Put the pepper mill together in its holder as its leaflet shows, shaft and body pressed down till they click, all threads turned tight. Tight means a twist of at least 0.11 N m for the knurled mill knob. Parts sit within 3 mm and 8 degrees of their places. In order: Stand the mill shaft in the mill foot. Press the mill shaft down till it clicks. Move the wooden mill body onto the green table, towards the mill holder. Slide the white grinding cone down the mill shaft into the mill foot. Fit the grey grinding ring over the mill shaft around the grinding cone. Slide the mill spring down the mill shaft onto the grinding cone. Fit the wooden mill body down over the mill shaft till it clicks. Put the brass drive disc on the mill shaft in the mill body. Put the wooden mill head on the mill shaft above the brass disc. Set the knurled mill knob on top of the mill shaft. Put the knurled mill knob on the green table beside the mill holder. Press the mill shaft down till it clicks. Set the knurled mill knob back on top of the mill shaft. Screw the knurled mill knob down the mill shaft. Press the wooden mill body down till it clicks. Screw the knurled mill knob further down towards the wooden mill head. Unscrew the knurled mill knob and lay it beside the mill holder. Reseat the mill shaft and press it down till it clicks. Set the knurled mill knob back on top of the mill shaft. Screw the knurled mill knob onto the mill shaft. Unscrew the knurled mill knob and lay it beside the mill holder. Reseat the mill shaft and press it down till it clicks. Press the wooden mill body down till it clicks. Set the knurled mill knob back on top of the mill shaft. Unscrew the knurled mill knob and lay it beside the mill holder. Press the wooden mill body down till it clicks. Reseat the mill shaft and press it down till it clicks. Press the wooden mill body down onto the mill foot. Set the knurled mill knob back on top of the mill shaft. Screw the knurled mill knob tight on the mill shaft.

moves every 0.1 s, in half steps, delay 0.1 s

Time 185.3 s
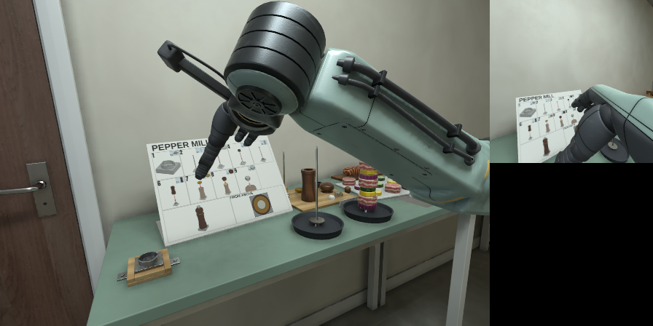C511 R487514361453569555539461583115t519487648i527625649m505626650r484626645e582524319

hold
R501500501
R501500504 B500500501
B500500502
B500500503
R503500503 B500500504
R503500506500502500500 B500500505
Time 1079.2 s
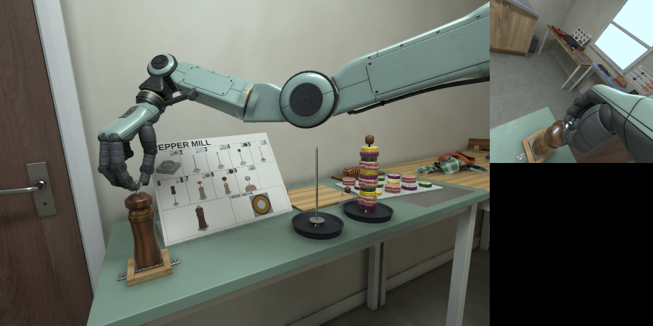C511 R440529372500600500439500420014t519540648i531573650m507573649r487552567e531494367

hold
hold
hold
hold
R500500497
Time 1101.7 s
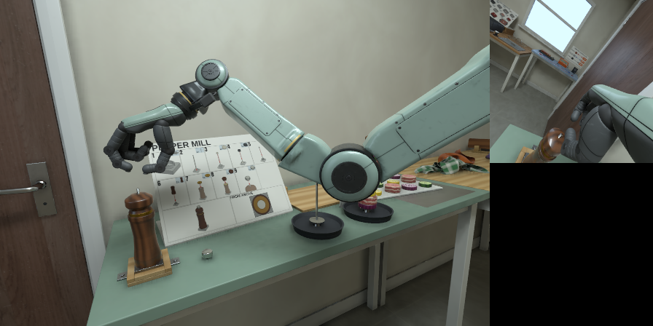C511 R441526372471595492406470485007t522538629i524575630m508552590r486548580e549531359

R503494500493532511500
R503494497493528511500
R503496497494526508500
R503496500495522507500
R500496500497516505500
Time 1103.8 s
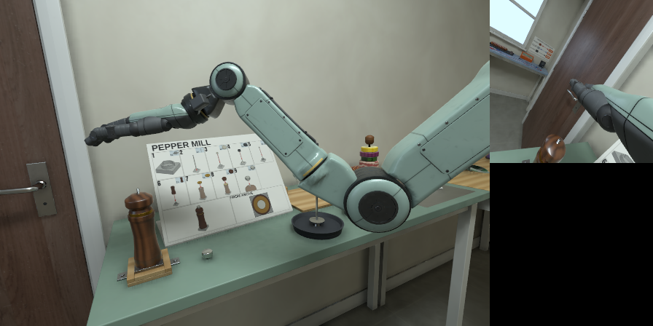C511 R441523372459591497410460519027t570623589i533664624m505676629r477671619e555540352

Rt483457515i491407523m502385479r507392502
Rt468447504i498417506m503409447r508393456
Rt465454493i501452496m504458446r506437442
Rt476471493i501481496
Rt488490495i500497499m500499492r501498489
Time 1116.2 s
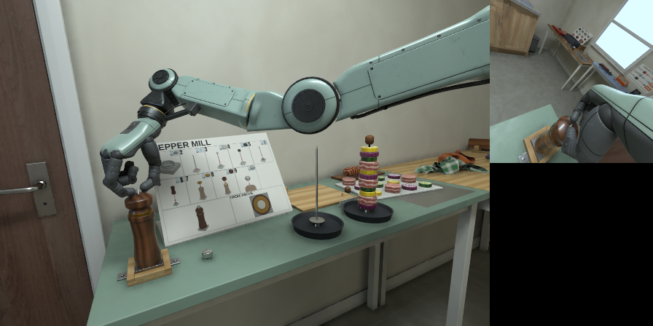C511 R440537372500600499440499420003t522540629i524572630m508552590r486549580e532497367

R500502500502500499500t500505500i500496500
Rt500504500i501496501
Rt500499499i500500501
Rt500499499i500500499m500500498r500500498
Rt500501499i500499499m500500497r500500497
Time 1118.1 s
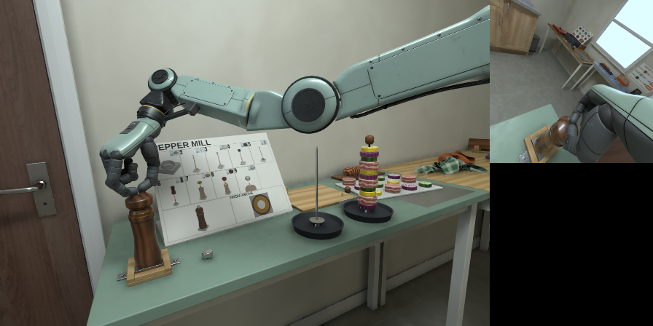C511 R440537372500600500440500420000t522546628i525566630m508553581r486550572e531497367

R500500500t501505498i501495498r500501497
R500498500m500500497r500501497
R500496500
R500494500m500501498
R500492500
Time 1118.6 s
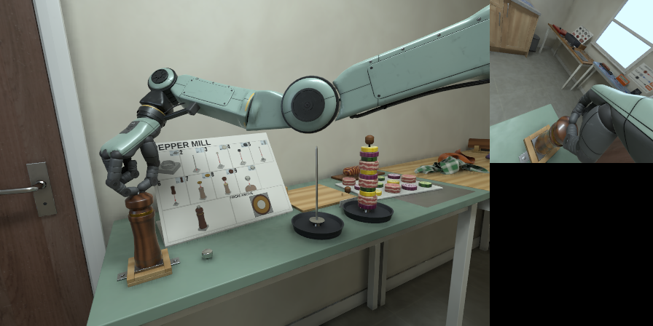C511 R440537372500600500440500420000t523546628i526566630m508553577r486551568e531497367

hold
hold
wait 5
R500496500
R500494500
hold
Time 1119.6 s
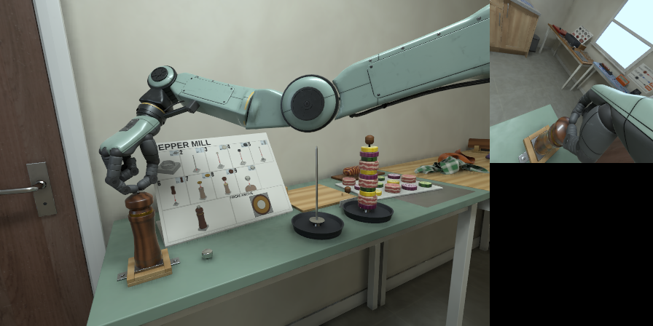C511 R440536372500600500440500420000t523546628i526566630m508554576r486551568e531496367

R500496500
hold
hold
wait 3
R500496500t501505498i501494497r500500499
R500494500
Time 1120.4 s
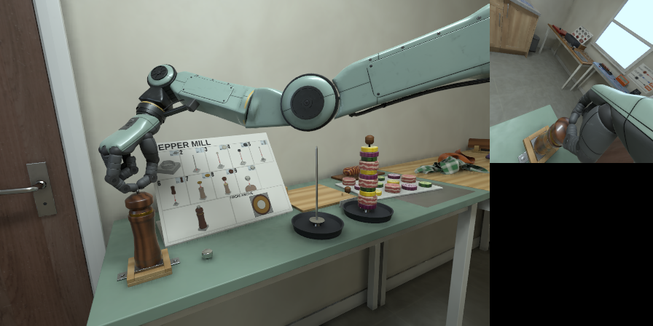C511 R440535372500600500440500420000t523546628i526566630m508554576r486551568e531496367

R502494499
R502494499
R500496500
hold
R501502502
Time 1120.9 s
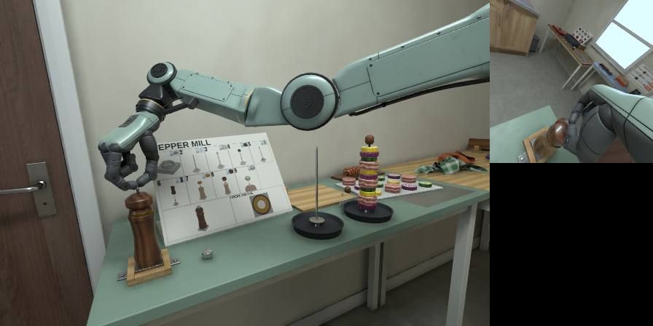C511 R440534372500600500440500420000t523546628i526566630m508554576r486551567e531496367

R500504500
R500506500
R500506500
R500506500
R500508500i500494496
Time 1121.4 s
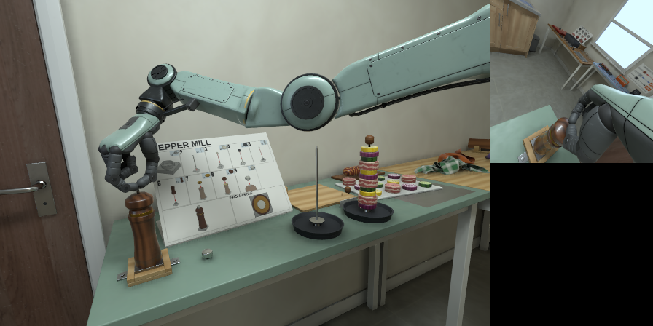C511 R440535372500600500440500420000t523546628i526566630m508554576r486551567e531496367

R500510500t501507497i500493496
R501512502t502509496i501492495
R501514502t502510495i502491495
Rt502511495i502490495
R500514500t502513494i502489494
R500516500
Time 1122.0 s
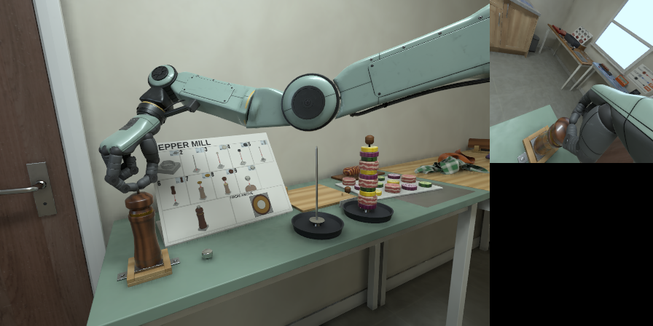C511 R440535372500600500440500420000t523546628i525565629m508554576r486551567e531496367

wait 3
R501512502
R501506502
R501504502
R501500502
hold
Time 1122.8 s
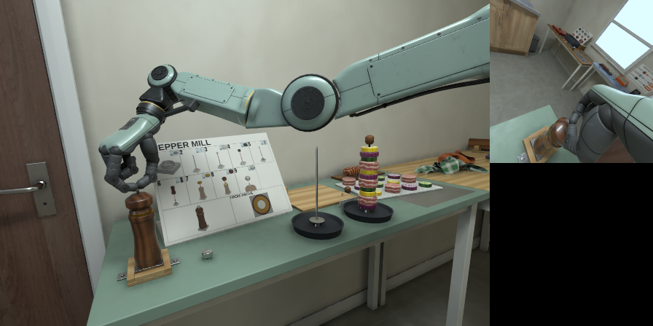C511 R440535372500600500440500420000t523546628i525566630m508554576r486551567e531496367

R500500500
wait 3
Rt501506498i501494497
Rt500499500i500499500
Ri500501500
hold
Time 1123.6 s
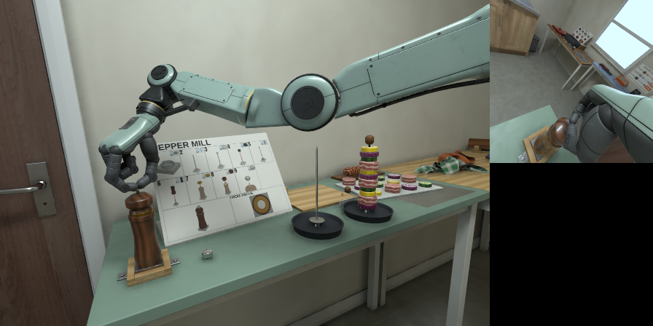C511 R440535372500600500440500420000t522545629i525566630m508554576r486551567e531496367

Rt500499500i500502500
hold
Rt500495500i499506500m500500501r500500501
Rt500491500i499508500m500499506r500498506
Rt500493500m500500507r500497508
Rm500500507r500497508
Rm500500507r500499506
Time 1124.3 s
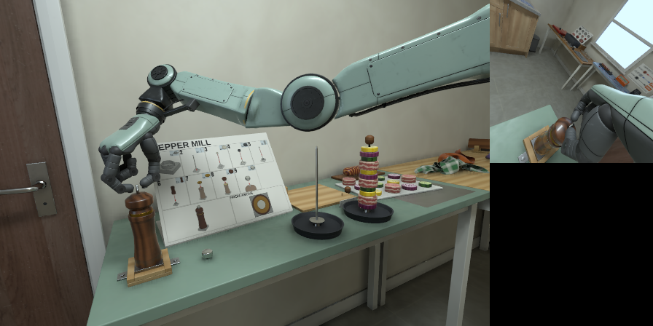C511 R440535372500600500440500420008t522537628i524575630m508553582r486549574e531496367

Rm500499506r500500504
Rr500500503
Rr500500502
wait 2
Rt500503500i500497500
Rt500505500i500496500
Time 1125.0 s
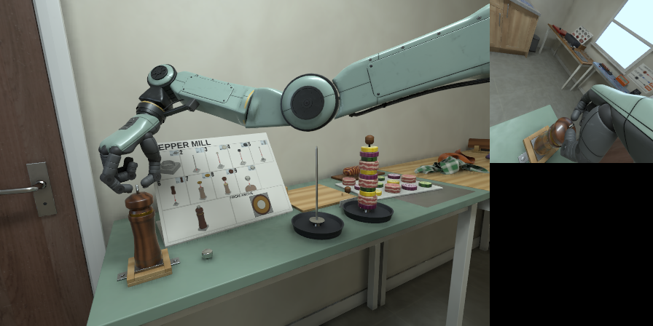C511 R440535372500600500440500420009t522537629i524576630m508552589r486548580e531496367

Rt500504500i500496500
Ri501495500
Rt500502500i501496500
Rt500502500i501495500
Rt500503500i500496500
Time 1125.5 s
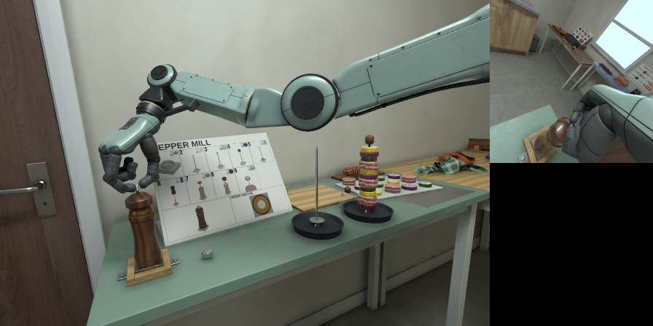C511 R440535372500600500440500420000t522542629i525569630m508552589r486548580e531496367

Rt500504500i500496500
Rt500504500i500495500
Rt500499500i500500501
Rt500501499i500498499r500500499
Rt501503498i501497498m500500496r500500496
hold
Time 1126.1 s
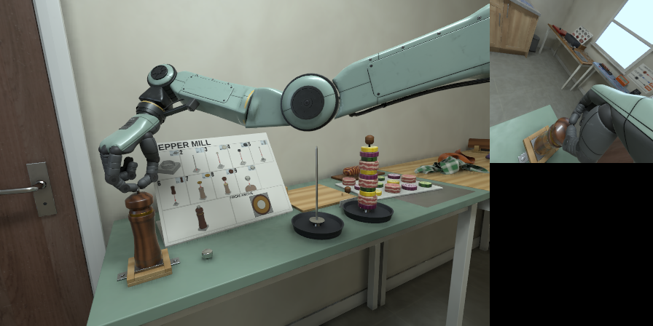C511 R440535372500600500440500420000t522544629i525565631m508552589r486548579e531496367

Rt501504498i501497498m500500496r500500496
Rm500500496r500500497
Rm500500496r500500497
Rm500500496r500501497
Rm500500496r500501497
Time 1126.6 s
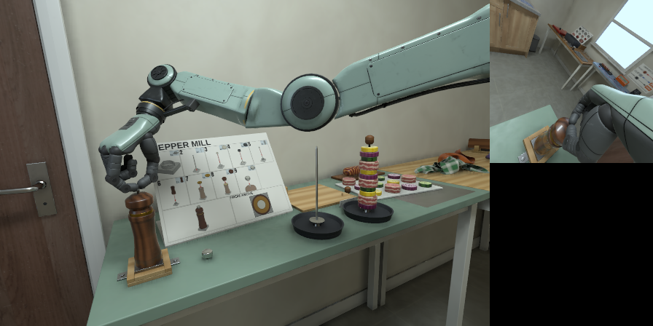C511 R440535372500600500440500420000t523545628i525565630m508552582r486548574e531496367

R500498500
R501496502m500501498r500501498
hold
hold
R501500502
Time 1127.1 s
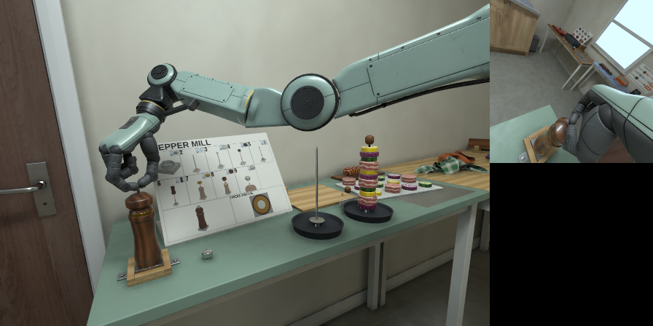C511 R440535372500600500440500420000t523545628i525565630m508553578r486550570e531496367

R503502503
R501504502
R500504500
R500504500
hold
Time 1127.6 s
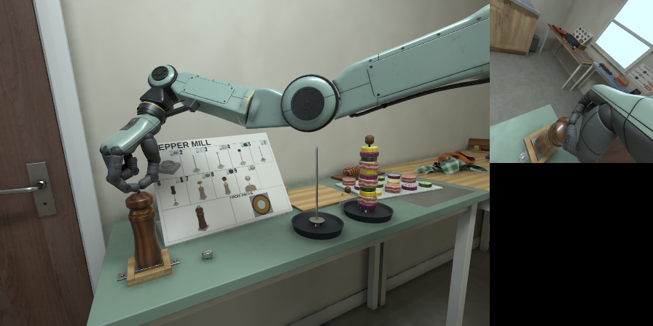C511 R440536372500600500440500420000t523545628i525565630m508553578r486550570e531496367

hold
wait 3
R500502500
hold
R502504499
R500504497
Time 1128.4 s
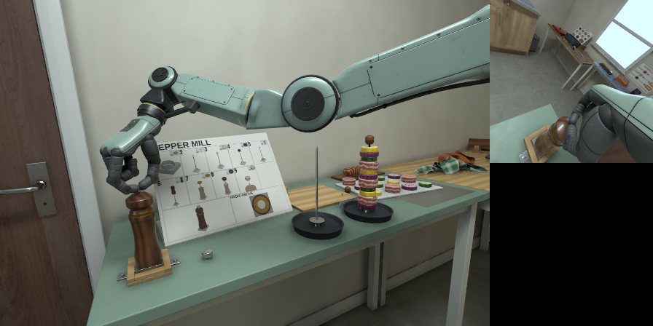C511 R440536372500600500440500420000t523545628i525565630m508553578r486550570e532497367

R497504497
hold
R499502498
hold
hold
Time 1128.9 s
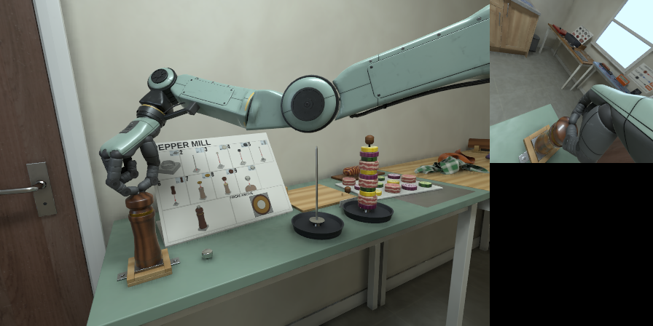C511 R440537372500600500440500420000t523545628i525565630m508553578r486550570e531497367

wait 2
Rt500502499i500498499
Rt500499500i500499500
Ri500501500
Rt500499500
Rt500499500i500502500
Rt500499500i500502500
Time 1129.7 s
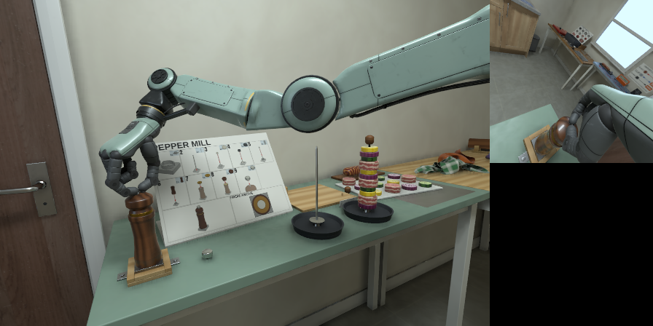C511 R440537372500600500440500420000t522543628i525566630m508553578r486550570e531497366

Rt500495500i499506500m500500501r500500501
Rt500494500i499508500m500499505r500499505
Rm500500507r500499507
Rt500498500m500500507r500499507
Ri499501500m500500506r500499505
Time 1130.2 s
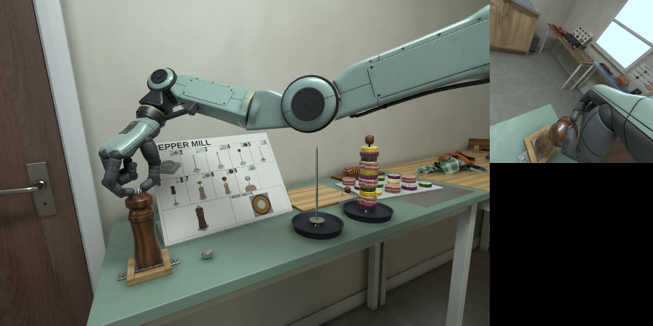C511 R440537372500600500440500420007t522537628i524574630m508553584r486549575e531497366

hold
Rm499500503
Rr500500501
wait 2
R501498502
R501494502
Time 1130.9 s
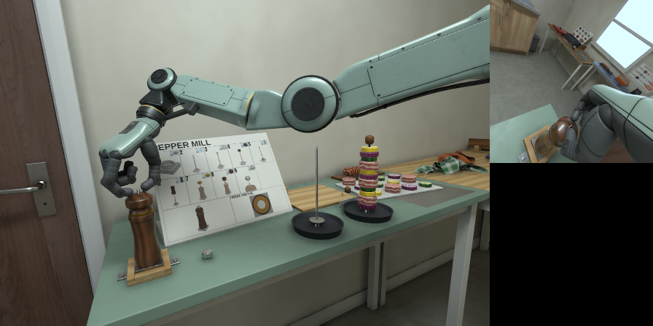C511 R440537372500600500440500420008t522537628i524575630m507553589r486548580e531497366

R501488502
R502484499
R502484499
R500486500
hold
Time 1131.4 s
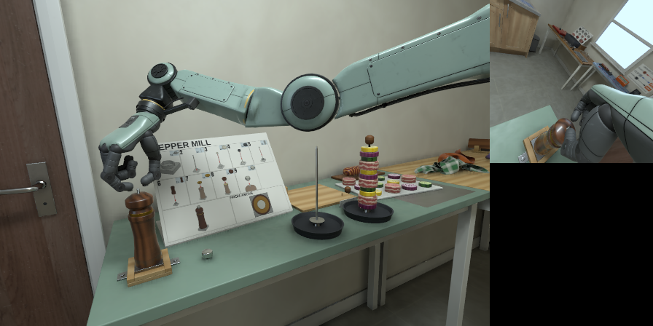C511 R440534372500600500440500420008t522537628i524575630m507553589r486548580e531496367

hold
R500500500
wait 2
R500486500498504501500
R501476502497512505500
R503480503495520507500
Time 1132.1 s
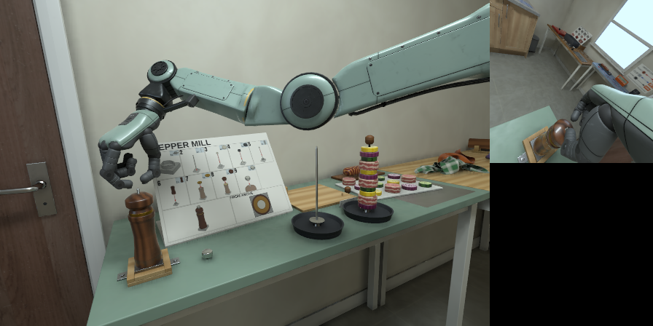C511 R440532372500600500439500421008t522537628i524575630m507553589r486548580e531496367

R504490502494524508500
R504494502492528509500
R504496502492532509500
R503496500492532509500
R504496499492532509500
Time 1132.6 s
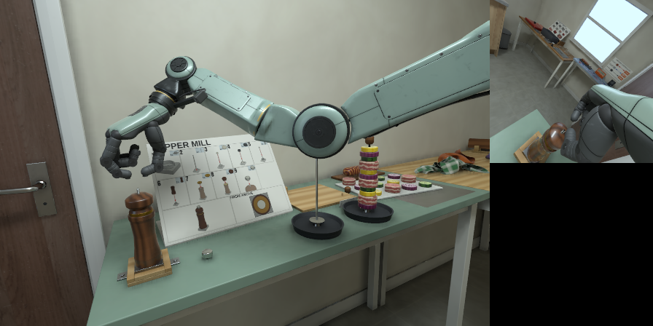C511 R440528372490599494420488441008t522537628i524575630m507553589r486548580e539514366

R506494500493532511500
R504494502492530512500
R503496500491530511500
R503496500492532509500
R504494499493532511500
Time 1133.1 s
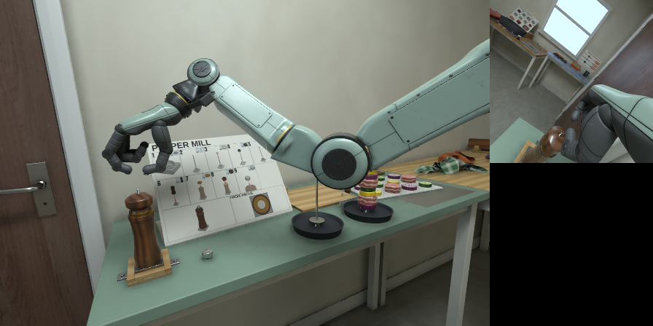C511 R441527372478597491409477467008t522537628i524575630m507553589r486548580e545525363

R504494499493532511500
R506494500492532509500
R504494502492530509500
R503496500493528511500
R503496497495526510500
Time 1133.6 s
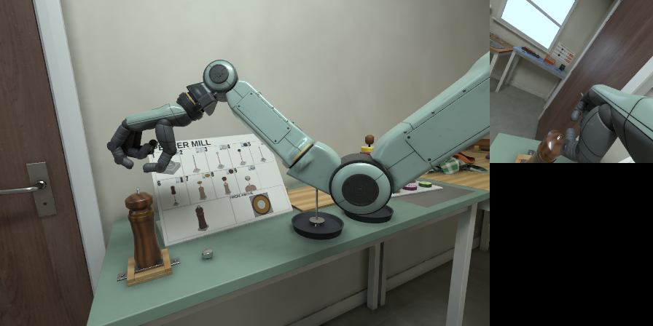C511 R441525373466594493406466498008t522537628i524575630m507553589r486548580e551535357

R502496499495522507500
R502496499497518505500
R502500499498512504500
R500498500498508501500
hold
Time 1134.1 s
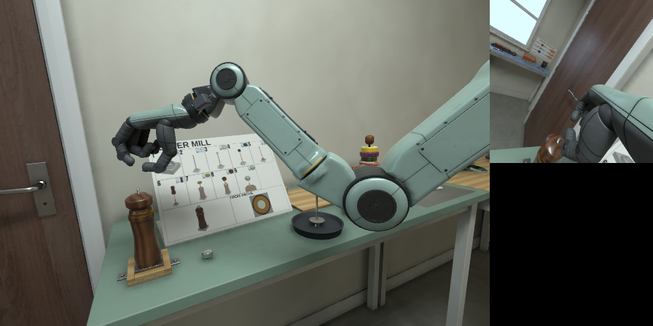C511 R442524372459591496410460518008t522537628i524575630m507553589r486548580e555540352

hold
hold
Rt504502501i499504503m500500502
Rt529516503i498521510m499503520r500499508
Rt550536494i502562507m498532553r498510539
Rt552555478i504581490m497594552r494559563
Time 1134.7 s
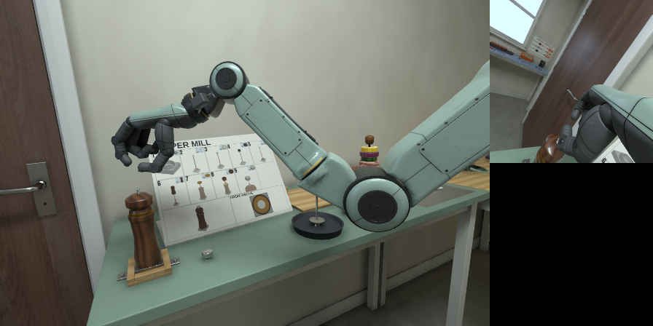C511 R442523372459591496410461519007t539544632i522588638m507553602r486547585e555540352

Rt528564463i509569476m499618518r491612537
Rt500554464i510532482m500598479r491614496
Rt484535476i508511491m501546472r498570472
Rt487515491i503498502m500512489
Rt495495504i493474521m499478515r501495504
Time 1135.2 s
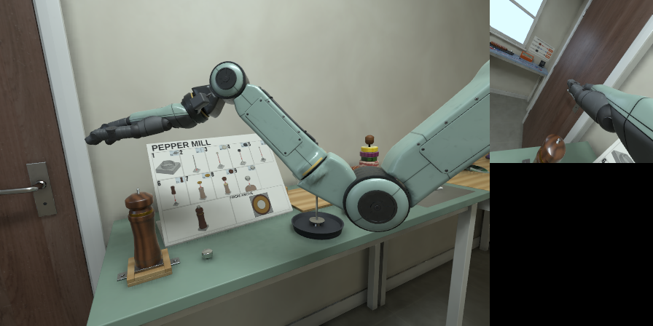C511 R442523372459591496410461519032t570623589i534667621m505682624r477672618e554540352

Rt495475514i488435533m499420525r503442526
Rt484457515i491404525m501382488r507391504
Rt468447504i497418508m503401447r509392457
Rt466453495i501455497m500451444r506436442
Rt475471496i500490498m500488474
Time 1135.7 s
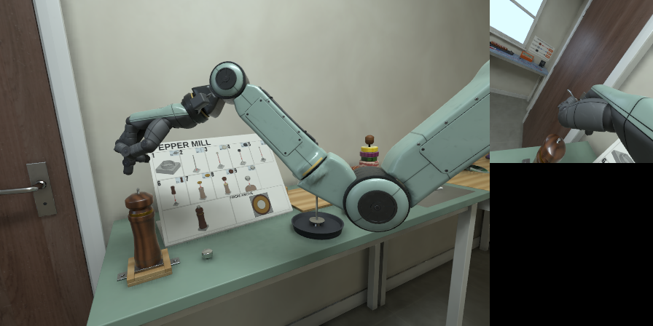C511 R442523372459591496410461519000t547576603i523566651m506556607r485553608e554540352

Rt487486496i500496499m501498492r501498489
Rt491494496m501500496r500500493
R500504500t495498497i500497498r500501494
R500510500t499499499
R500516500t499499498i500501500
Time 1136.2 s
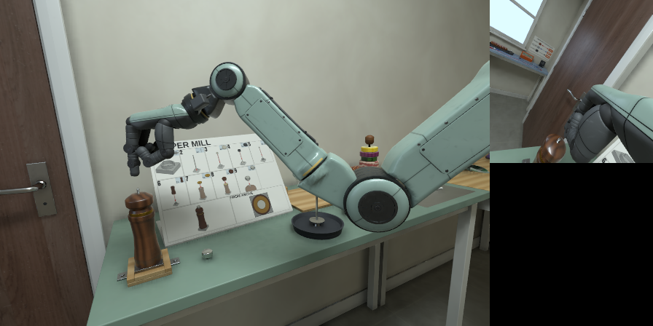C511 R442524372459591496410461519000t530553600i523557649m508553590r487548581e555540352

R500516500t498500497i500500501
R502514499i500501501
R502510499i500498500
R500506500
Ri500499500
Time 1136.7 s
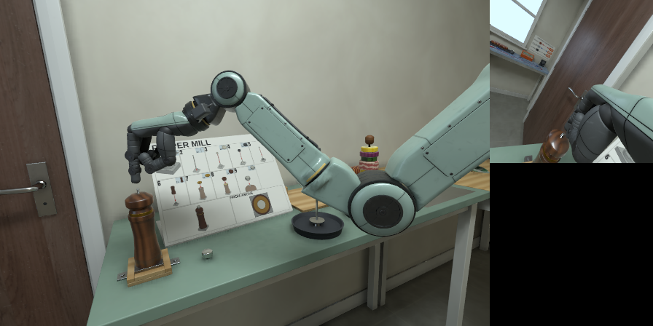C511 R442528372459591496410461519000t528553597i523558649m508553590r487549580e556542351

hold
hold
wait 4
R500504500
R500508500
R500510500
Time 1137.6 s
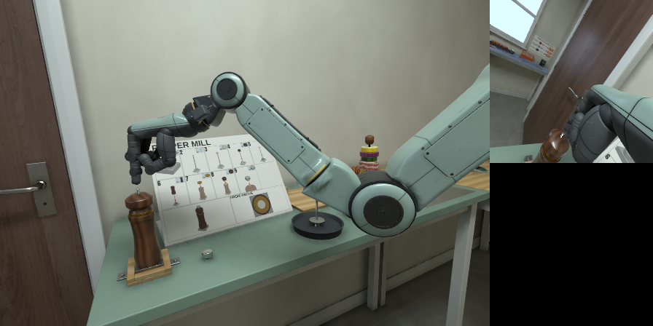C511 R442529372459591496410461519000t528553596i523558649m508553590r487549580e557542351

R500508500
R500508500
R500506500
R500506500
R500508500
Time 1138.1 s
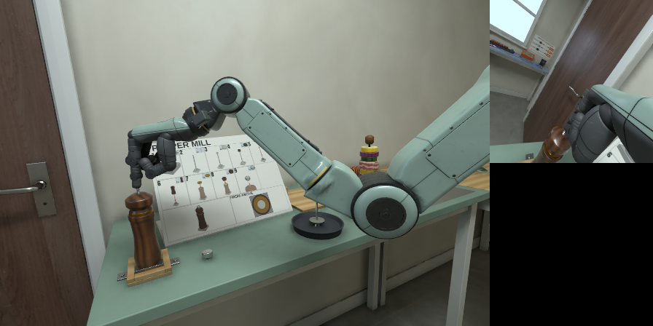C511 R441530372459591496410461519000t528553596i523558649m508553590r487549580e557543351

R500510500
R498512501500500500500
R498516501
R498518501
R498522501
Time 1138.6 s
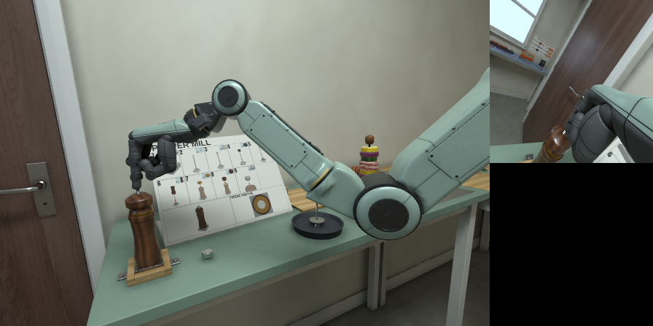C511 R441531373458591496411459519000t528553596i523558649m508553590r487549580e558543351

R497526500i500499500
R497526500i500499500
R496528501500500497500
R496528501i500498499
hold
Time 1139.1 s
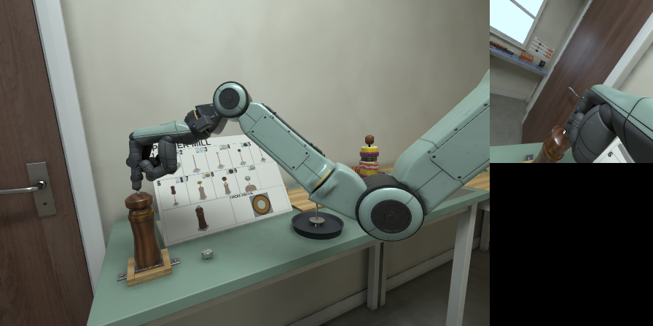C511 R441531372457590497411458519000t528553596i523558649m508553590r487549580e559544351

hold
R497524500
R498520501i500501500
R497516503
R497512503
R500508503
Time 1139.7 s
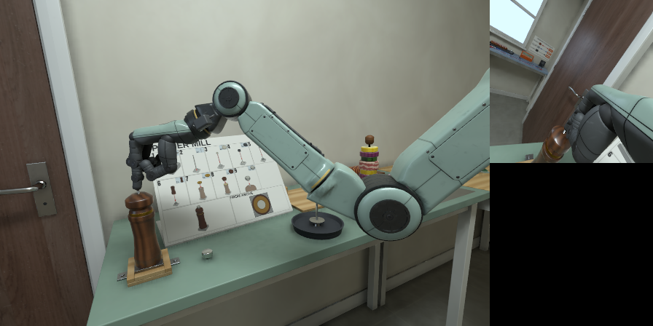C511 R441531373458591496411459519000t527553596i523557649m508553590r487549580e558543351

R500504503
R498502501i499502501
R498498501
R501494502
R501492502i500501500
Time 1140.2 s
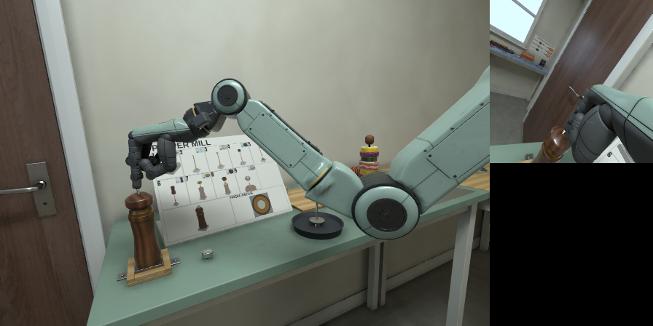C511 R442530373459591496410460519000t527553596i523558649m508553590r487549580e558543351

R502490499
R500488497i500499500
R500490497i500501501
Ri500501500
R500498500
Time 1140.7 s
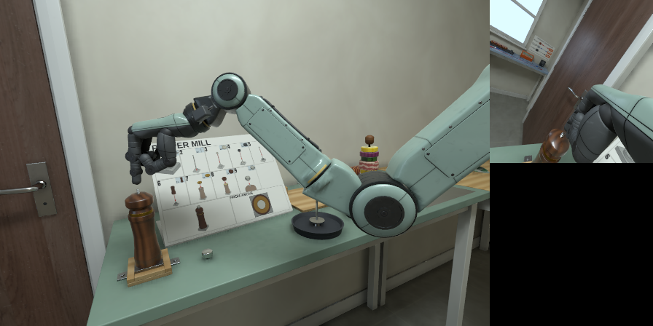C511 R442528373459591497410460519000t528553596i523557649m508553590r487549580e557542351

hold
Ri500502501
hold
Ri500501501
hold
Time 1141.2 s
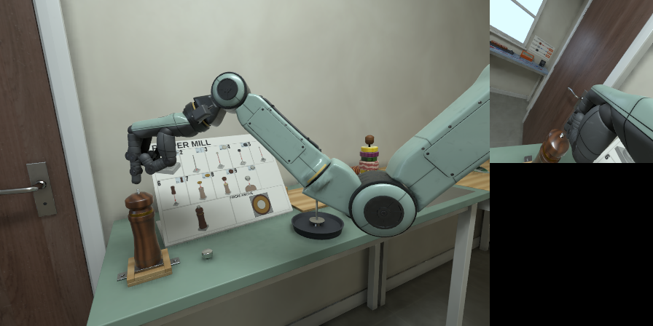C511 R442528373459591496410460519000t528553596i524558649m508553590r487549580e557542351

hold
R507484502500498497500
R515472503498496491500i500499500
R528480508497492484500i499500500
R539496512497490479500
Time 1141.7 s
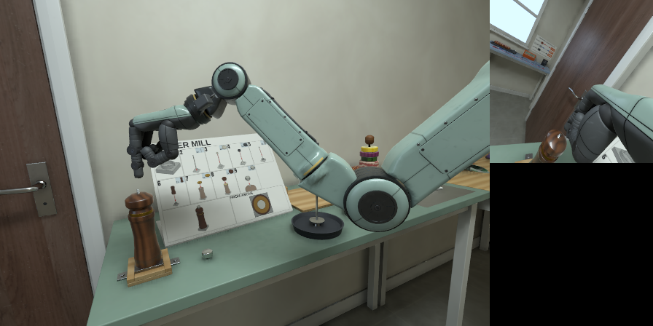C511 R444524373463593495408464517000t528553596i523558649m508553590r487549580e555540353

R546502513496488474500
R549504514494486471500
R547504512495486473500
R542506512496488474500
R535506510497490479500
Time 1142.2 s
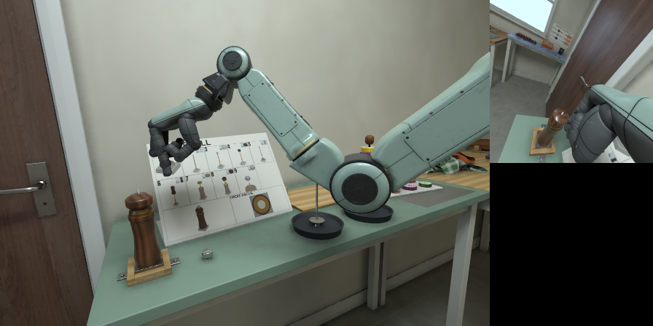C511 R459526377489599488401490506000t527553596i523557649m508553590r487549580e551533361

R528504508496492483500
R520502504497494487500
R513500502499496493500
R506502500499498496500
hold
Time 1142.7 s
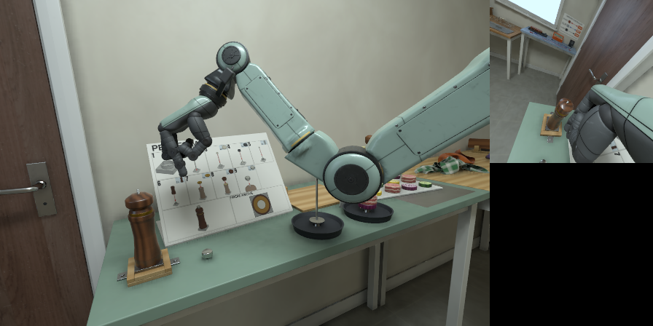C511 R464526378499599486400500501000t527553596i523557649m508553590r487549580e550531363

R500500500
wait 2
Rt499501509i499511503m500500505
Rt497492533i499531506m499502524
Rt494465550i502547504m498526549
Rt493437541i505555499m500564553
